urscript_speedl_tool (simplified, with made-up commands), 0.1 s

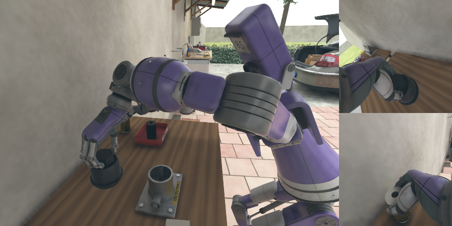R -284 477 966, -75 63 -18, -24 0 97, 47, tips 16 14 124, 20 75 125, 4 77 125, -13 76 121. L -183 303 386, 0 100 0, 65 0 76, 42, tips 15 -19 124, 21 -75 125, 4 -76 126, -13 -70 122. Base. Camera 1428, -1 42 91, 100 1 0

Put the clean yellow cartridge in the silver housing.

right: speedl(in_tool([0.070, -0.131, -0.101, 0.28, 0.01, -0.23]), a=5)
right: rq_move(168)
right: set_thumb([-0.009, -0.017, 0.002])
right: set_index([0.004, 0.012, 0.000])
right: set_middle([0.000, 0.000, 0.000])
right: set_ring([0.000, 0.000, 0.000])
left: speedl(in_tool([0.000, 0.000, 0.000, 0.00, 0.00, 0.00]), a=5)
left: rq_move(183)
left: set_thumb([0.000, 0.000, 0.000])
left: set_index([0.000, 0.000, 0.000])
left: set_middle([0.000, 0.000, 0.000])
left: set_ring([0.000, 0.000, 0.000])
set_base([0.000, 0.000, 0.00])
